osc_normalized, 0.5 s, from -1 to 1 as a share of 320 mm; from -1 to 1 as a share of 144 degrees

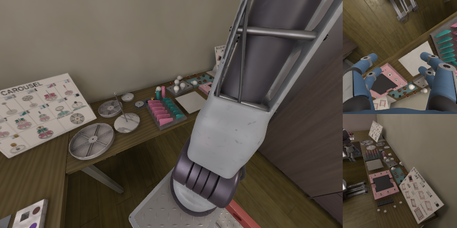R 457 -434 214, 13 -3 -99, 77 64 8, 94, tips 18 -57 147, 18 53 147, -18 53 147, -18 -53 147. Base. Camera 296 132 571, 49 -50 -72, -71 -70 0

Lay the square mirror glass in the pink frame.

[0.033, 0.012, -0.080, 0.044, -0.058, -0.283, 0.04, 0.000, 0.042, 0.000, 0.000, -0.052, 0.000, 0.000, -0.052, 0.000, 0.000, 0.052, 0.000, 0.000, 0.000, 0.000]
